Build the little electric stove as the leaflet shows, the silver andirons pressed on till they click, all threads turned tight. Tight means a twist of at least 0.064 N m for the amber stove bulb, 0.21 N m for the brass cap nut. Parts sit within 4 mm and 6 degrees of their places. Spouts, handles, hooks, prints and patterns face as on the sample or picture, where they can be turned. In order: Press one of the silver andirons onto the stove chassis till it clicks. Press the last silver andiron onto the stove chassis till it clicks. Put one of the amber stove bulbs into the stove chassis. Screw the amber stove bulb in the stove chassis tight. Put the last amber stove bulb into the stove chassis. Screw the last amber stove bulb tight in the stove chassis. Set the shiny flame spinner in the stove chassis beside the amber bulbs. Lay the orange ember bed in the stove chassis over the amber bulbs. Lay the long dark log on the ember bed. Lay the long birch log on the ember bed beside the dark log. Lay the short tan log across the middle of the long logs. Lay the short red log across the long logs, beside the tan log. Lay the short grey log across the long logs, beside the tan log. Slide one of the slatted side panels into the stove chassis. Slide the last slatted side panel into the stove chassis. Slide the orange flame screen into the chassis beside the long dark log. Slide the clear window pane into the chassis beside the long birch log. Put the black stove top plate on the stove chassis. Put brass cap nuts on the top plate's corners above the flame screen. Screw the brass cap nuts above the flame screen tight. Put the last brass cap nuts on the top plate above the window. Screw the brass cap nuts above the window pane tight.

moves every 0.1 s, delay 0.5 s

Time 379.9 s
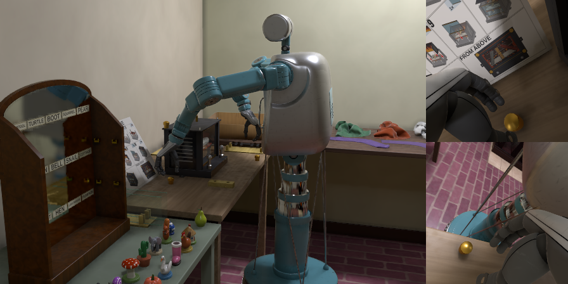C513 R548634857484598513575520437043t515518625i524576625m507576625e565548919 L452650757521598499598479497043t515482624i523425626m506424625e494556702

R502510500
hold
hold
R499507501t500503500i500499501m500498500 L501507500t500498500i500502500m500501500
R499514502t500502500i500500501m500499500 L501515500i500501500
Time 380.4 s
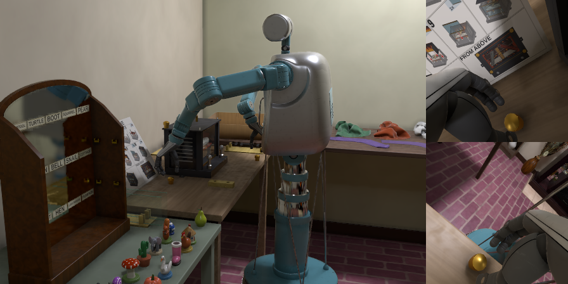C513 R556648857481598506594520471043t515518625i524576625m507576625e561560915 L452650757521598499598479497043t515482624i523425626m506424625e494556702

R500518501t500506499i500498500m499497500 L501519500t500494499i500503499m500502499
R500517500t500502500i500497500e501512497 L500516500t500497500i500502500m500504500
R500510500t500503500m500499500e503509499 L500510500t500497500i500502500m500501500
Rt500506499i500496499m500497499 Lt500500501m500500501
Rt499500500i500498500m500499500 Lt500499500m500501500
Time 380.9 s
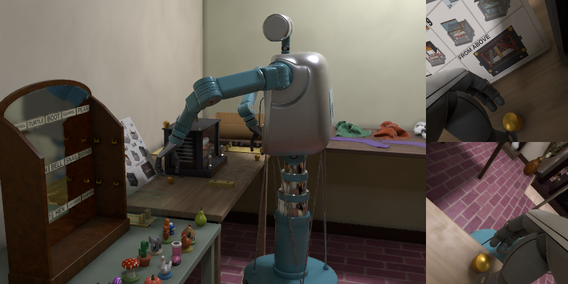C513 R557652857480598506594520472042t515519625i524576626m507575625e561562914 L453652757521598499598479497041t515481624i523426626m506424625e494557703

R500500500t499501500i500497500m500498500 Lt500498500i500502500m500502500
Rt500503500i500496500m500496500 Lt500495500i500505500m500505500
Rt500504500i500495500
Rt500504500i500495500m500496500 Lt500496500i500505500m500505500
Rt500504500i500495500m500496500 Lt500495500i500505500m500505500
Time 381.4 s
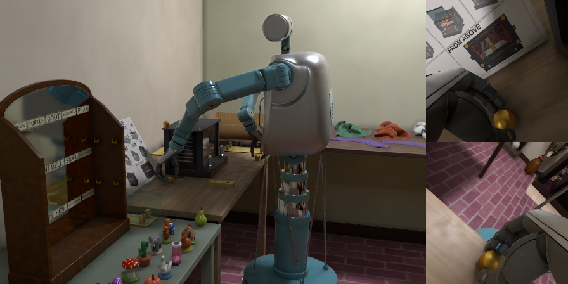C513 R557657857481598506594520472032t516525624i524572625m506572625e561566913 L453657757521598499598479497035t515477625i523428625m506426625e494561705

Rt500499500i500500499m500496501 Lt500500499i500505500m500505500
Ri500501500m500496501 Li500499500m500502500
Rt500502500i500498500m500500499 Lt500495498i500501499
Rt500508499i500496500m500500499 Lt501489498i500503499m500501499
Rt500509498i499495499m500500499 Lt501489498i500505499m500503498
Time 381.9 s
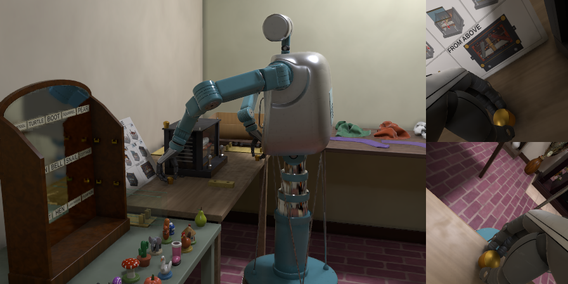C513 R557657857480598506594520472025t515527624i524567626m506567625e561566913 L453657757521598499598479497025t515473625i523433625m506433625e494561705

Rt500506498i499497499 Lt501493499i499504499
Rt501506498i499496499m500498499 Lt500494499
Rt501507499m500497499
Rt501507499i500495499 Lt501493498
hold
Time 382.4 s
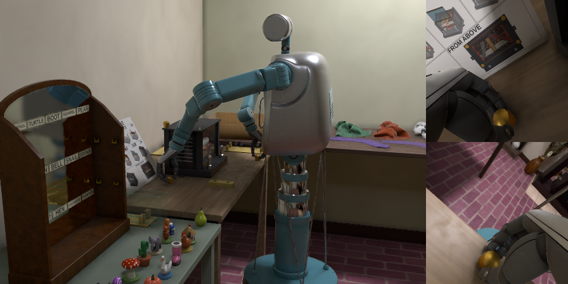C513 R557657857480598506594520472023t515528625i524566626m506566625e561566913 L452657757521598499598479497022t515471624i524434625m506434625e494561705

Lt501492498
R500495500 L500495500i500504499
R500486500 L500487500
R493475497500496500500 L503474500500499501500
R481466492500490500500 L509462501500497500500i499505499
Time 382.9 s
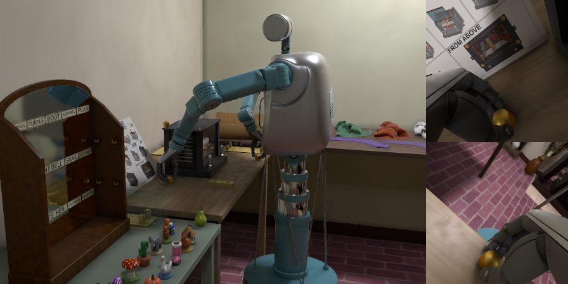C513 R557657857480598506594520472022t515528624i524565626m506565625e561566913 L452657757521598499598479497022t515472624i523435625m506434625e494561705

R470462486500484500500t502509498i499494499m500496499 L519458502500492500500t501491498m500504499e503478487
R464463484500480499500t502510497i498494498 L532463504500487500500t501490498e503482489
R467460483500481499500 L541468506500482500500e502488494
R475454484500485499500t501511497i499493498m500495498 L543469507500477500500i499506498m500505498
R478452488500489500500t501510498 L535464508500474500500
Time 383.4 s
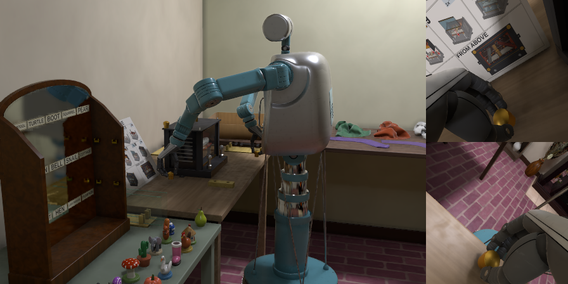C513 R555650857480598505595520476022t515528624i525565626m506565625e561563914 L453650757520598500598480498022t515471624i524435625m506434625e494558702

R474453494500492500500e488471491 L522457508499472500500
R466456499500494500500e490471491 L511452510499471499500
R461459502500494500500 L506449513499471499500
R460462503500495500500 L507450519499472500500e489478528
R459463504500495500500 L511454526499473500500e488477537
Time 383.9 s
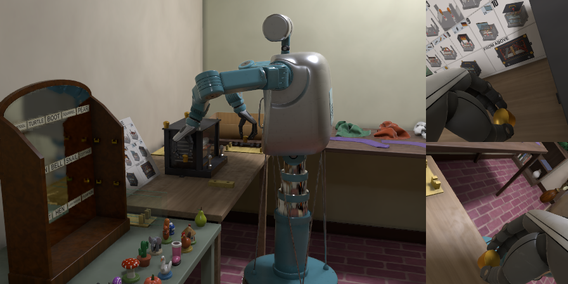C513 R539628848481598499598519505021t515529624i524566626m506565625e546552906 L471631760519598506594480527021t515471624i524435625m507434625e496550697

R458466505500495500500 L516462533500475500500e490470545
R458469505501495500500 L520469537500477499500e494463549
R466480504501496500500e492493489 L518482531500482500500e499464544
R479498503e492499490 L512498520500489500500e500479530
R489507501500499501500 L505506509
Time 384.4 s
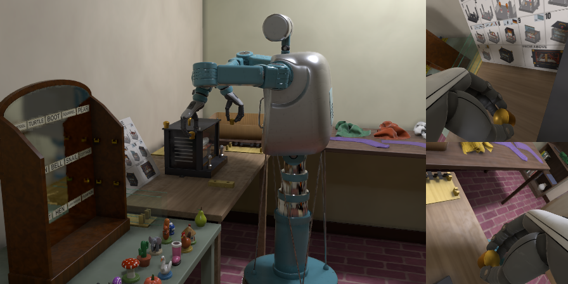C513 R521606848481598497597519516021t515529624i524565626m507565625e541539901 L477606768513598514569481570021t515471624i524435625m507434625e492541706

R496506500 L502505502500499499500
hold
L500500500
hold
hold
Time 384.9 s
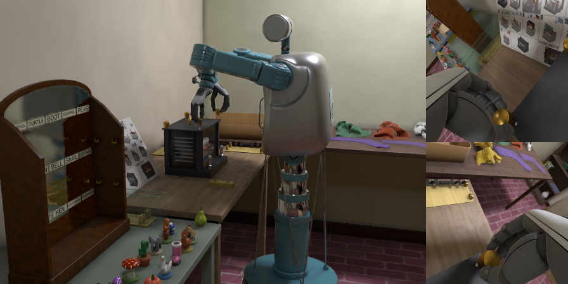C513 R505597850482598496596518522021t515529624i524565626m507565625e536534894 L484597782508598517544482588021t515471624i524435625m507434625e489526727

hold
R501501499502500499500 L500502501499500502500
R501503498503500498500 L500504501498500503500
R501505498502500498500 L500506500
R500506500501500499500 L500506499
R500507500 L501507500
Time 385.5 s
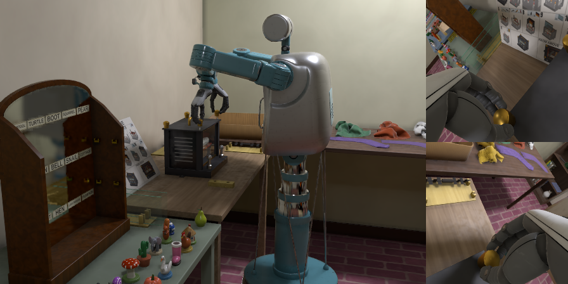C513 R504598850481598496596519523021t515529624i524565626m507565625e535534894 L484598782509598517544481588021t515471624i524435625m507434625e489527728

R500507500 L500507500
hold
R500501500
hold
hold
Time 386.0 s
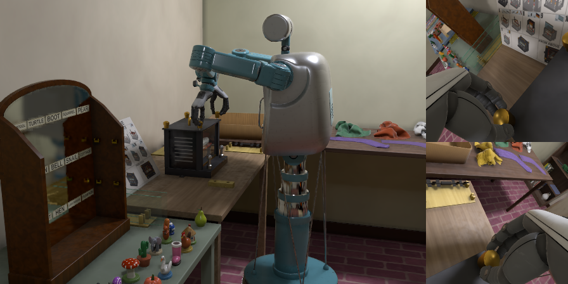C513 R504600850484599499596516523021t515529624i524565626m507565625e534535892 L484600782506599515545484588021t515471624i524435625m507434625e488527730

R500501499500510500500t501513497i498492498 L499501500500510500500t501488497m499505498
R499501499500523500500 L499501501500523500500i499506499
R499501499499539500500e508502511 L499501501500539500500
R499501499499552501500 L499501501501552499500
R498501499500558501500e517501521 L499501501500559499500e505495466
R498501499500559501500 L499501501500560499500
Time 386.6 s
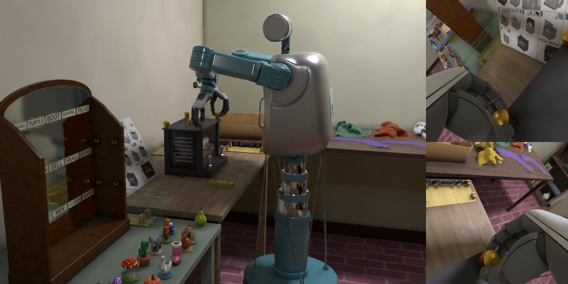C513 R504601849484599499596516522021t515529624i524565626m507564625e534536892 L484601782506599515546484588021t515471624i524435625m507435625e488528730

R498501499500559501500e524497524 L499501501500560499500e510501460
R497501500500560501500 L500501500500560499500
R497501501500560500500e528492522 L500501500500560500500e513503464
R497501501500559501500 L500501500500559500500
R498501501500555501500e526486516 L500501500500556500500
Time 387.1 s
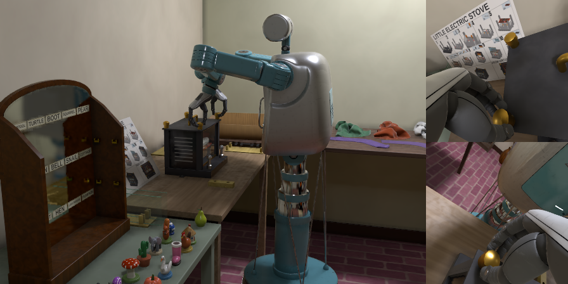C513 R504601849487598512582518446021t515529624i524565626m507564625e539537898 L484601782516599505595483528021t515471624i523436625m506435624e490527720

R498501501500551501500 L500501500500552499500
R498501502500549500500e516480505 L500501500500550500500
R499501502500548500500 L500501500500549500500
R499501502500548500500e507491501 L499501500499548500500e495519502
R499501501501548499500e502509504 L500501500499548500500
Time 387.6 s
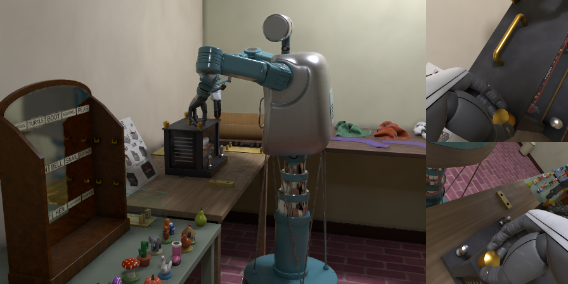C513 R504601850503598519493519402021t515529625i524565626m507564625e552534910 L484601782513598488571482432021t516471624i524435625m506435624e495528702

R499501502501549499500e497519503 L500501499499549500500e494512506
R500501502500553499500 L500501499499553500500t498488497i499507498m501504499
R500500502500557500500 L500501499499557501500
R500501502501559500500 L500501499500559501500
R500501502501560499500e472495479 L500501499500560500500e489506532
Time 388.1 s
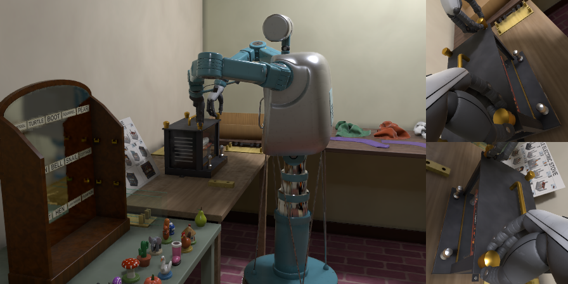C513 R504601850516598510421519442021t515529625i524565626m507564625e559526913 L484601782499598481493481402021t517471624i524435625m506435624e496532699

R501501502500560499500t503514496 L499501499499560500500
R501501501500559499500e473495476 L499501499499559501500
R501500501500550499500e477492477 L499501499500550501500
R501500500500537499500t502513496m500496499 L499501499500538501500t499490497i499506498e498493517
R500500500500514500500t501506499i500497499m500498500 L499500500500515501500t500495499i500503499m500502499
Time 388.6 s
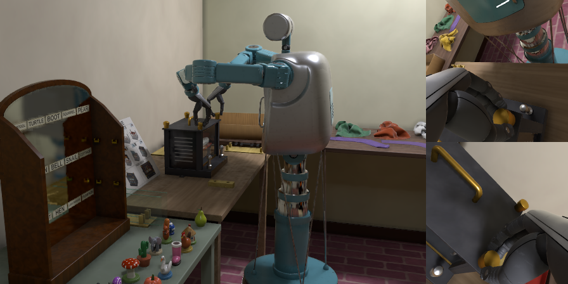C513 R504601850518598493408520533021t515528625i524565626m507564625e553531910 L484601782483598491415480451021t516471624i524435625m507434625e491539710

R499500500500491500500t500499500i500501500m500501500 L500500501499491501500t501500500i500499500m500499500
R498500499499468500500t500499500 L500500501500468501500t500501500i500499500e502499487
R497500498499452499500t500499500i500502500m500502500 L500500502500452500500t500502500i499498500m500499500
R498500499500443500500t500498500i500502500m500502500e525500522 L500500502500444500500t500502500i500498500m500498500e506497473
R499500498500441500500t500496500i500504500m500504500 L499500502500442500500t500504500i500496500m500496500
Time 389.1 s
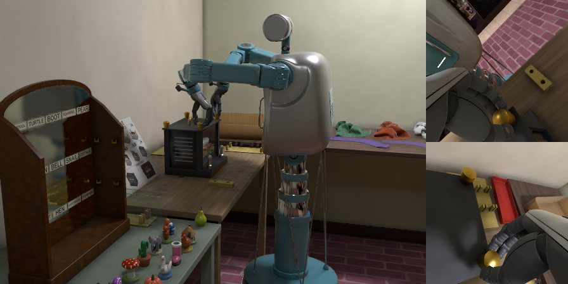C513 R504601850508598481464520591021t515528624i524565626m507564625e541528899 L484601782481598507407480531021t515471624i524435625m507434625e487539723

R500500498500441500500t500495499i500505500m500505500 L499499502500441500500t500504500i500496500m500496500e510493469
R500500498500441500500t500497500 L498500502500441500500m500498500
R500500499500442500500t500499500e519504513 L498500501501443500500e511488476
R500500499499444500500 L499500500501445500500
R500500499499446500500 L499499500501446500500
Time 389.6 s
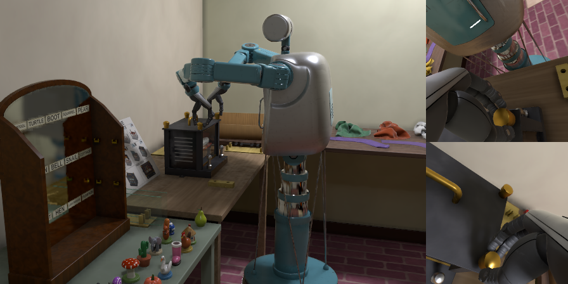C513 R504601850519598490413521545027t515525625i524567626m507567625e548529905 L484601782480598492410479463027t515474625i524432625m507432625e489538716

R501500498500448501500 L499500501500447499500
R501500499500448501500i500499500 L498500500500448499500
R502500500500448500500e488509494 L498500500500449500500
R502500500500448500500 L498500499501448500500
R502500499500445500500 L498500499501445500500
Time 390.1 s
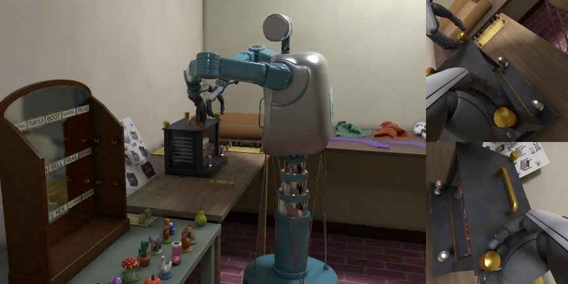C513 R504601850519598511416521449035t515522625i524572626m507572625e558531913 L484601782496598479485479403034t515477624i524428625m507429625e494533702

R502501500500442500500e477510485 L498500499500442500500
R502501501500441500500 L499500499500441500500
R502500501500441500500e476504480 L500500499500441500500e491494532
R502500501500441501500 L500500498500441500500
R501500501500441501500e479499479 L500500498500440500500
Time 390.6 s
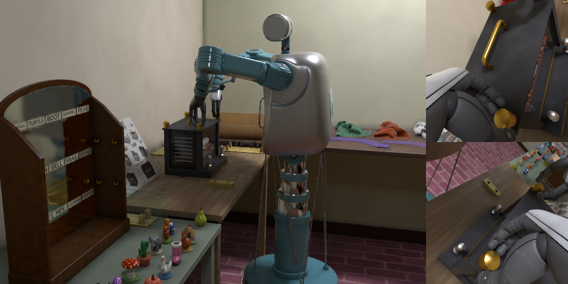C513 R504601850502598521490521403035t515522625i524571626m507572625e554536912 L484601782515598485568479430034t515477624i524428625m507429625e496528702

R500501502501441500500 L501500498500440500500
R500500502501442500500t500503500i500497500m500499501 L501500498500442501500t500497500i500502500m500501500e495502528
R500500501500453500500t500506500i500494500m500496501 L501500499499453501500t500494500i500505500m500504500
R500500501500466500500m500495500 L501500500500466500500
R500500501500482500500t500505500i500494500m500494500 L501500500500482500500t501500500i500505500m500504501
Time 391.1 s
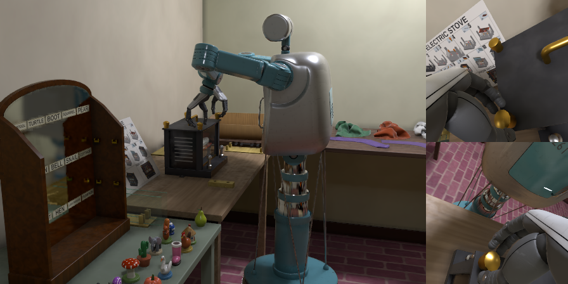C513 R505601850483598511580521443035t515522625i524571626m507572625e543540903 L484601782521598505595479525034t515477624i524428625m507429625e491526715

R500500500500493500500t500501500i500494500m500494500 L500500499500493500500t501501500i500505500m500504501
Ri500499500m500494500 Li500505500m500505500
Rt500505499i499497499m500498499 Li500505500m500506500
Rt500511497i499495498m500497498 Lt500496499i500501499m500502499
R499500500500505501500t501516496i498492498m499495497e501496501 L500500501500505500500t501491498i499503499m500503498
